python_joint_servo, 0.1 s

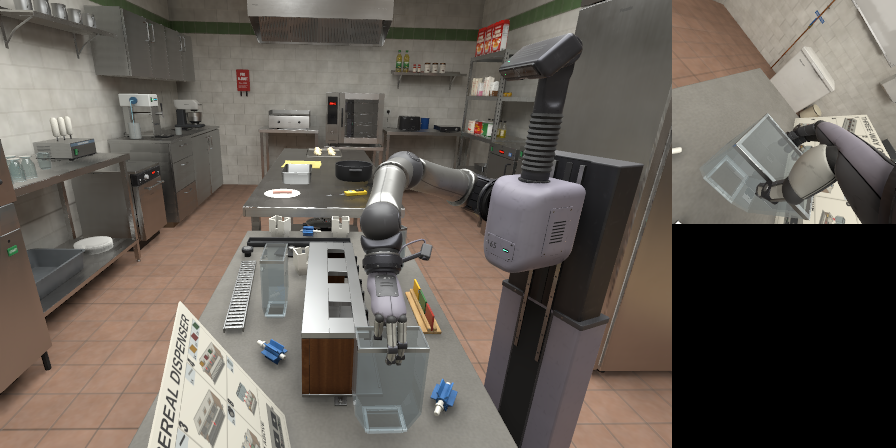R joints 110 -2 66 61 -49 -45 -19, 542 197 182, 0 0 -100, 35 94 0, 52, tips 12 7 104, 19 71 105, 5 71 105, -9 37 47. Torso joints 735. Base. Camera 823 628 563, -36 -87 -33, -92 38 2
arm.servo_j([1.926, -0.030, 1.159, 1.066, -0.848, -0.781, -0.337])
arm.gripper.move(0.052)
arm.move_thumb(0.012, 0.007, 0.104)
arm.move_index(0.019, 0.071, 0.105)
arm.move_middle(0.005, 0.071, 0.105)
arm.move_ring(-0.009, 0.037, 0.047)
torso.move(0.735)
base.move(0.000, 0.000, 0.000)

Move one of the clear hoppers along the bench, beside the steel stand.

arm.servo_j([1.921, -0.029, 1.152, 1.072, -0.851, -0.769, -0.337])
arm.gripper.move(0.037)
arm.move_thumb(0.014, 0.043, 0.096)
arm.move_index(0.019, 0.051, 0.102)
arm.move_middle(0.005, 0.052, 0.100)
